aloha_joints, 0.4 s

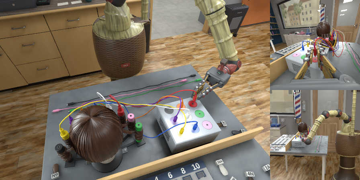R joints -44 61 19 64 -75 97 -33, 662 240 152, 46 -89 -5, -89 -46 0, 12. Torso joints 232. Base. Camera 1037 -116 674, -66 14 -74, 23 97 -2
[-0.766, 1.072, 0.337, 1.121, -1.303, 1.696, -0.579, 0.09, 0.232, 0.000, 0.000, 0.000]

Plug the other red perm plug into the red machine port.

[-0.766, 1.081, 0.336, 1.114, -1.303, 1.696, -0.577, 0.00, 0.232, 0.000, 0.000, 0.000]
